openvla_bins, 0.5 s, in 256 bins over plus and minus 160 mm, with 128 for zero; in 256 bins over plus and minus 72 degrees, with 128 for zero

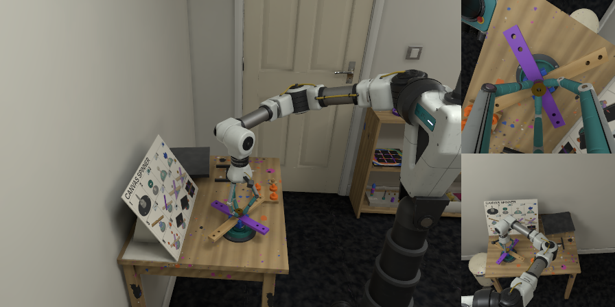R 32 208 1258, 1 87 50, -99 -5 10, 24, tips 0 -17 199, 18 8 199, -16 10 199. Base. Camera 900, 0 -87 -50

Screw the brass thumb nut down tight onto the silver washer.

127 129 127 128 219 180 12 128 130 127 124 127 127 131 125 127 128 128 128
